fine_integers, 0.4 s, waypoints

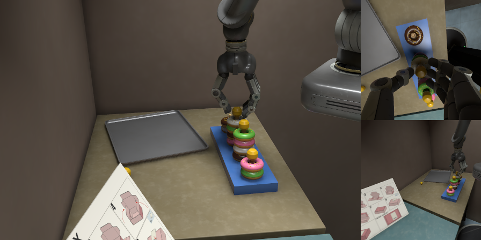R 363 125 156, -3 -2 -100, -89 -45 3, 32, tips 0 -29 176, 30 26 178, 0 26 178, -30 26 178. Camera -207 1144 629, 56 -72 -40, -80 -60 -3
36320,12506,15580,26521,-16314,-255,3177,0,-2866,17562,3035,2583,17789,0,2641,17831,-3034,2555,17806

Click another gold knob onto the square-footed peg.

36258,12547,17147,26514,-16304,-259,1884,0,-2224,17558,3034,1901,17784,0,1986,17796,-3034,1743,17806
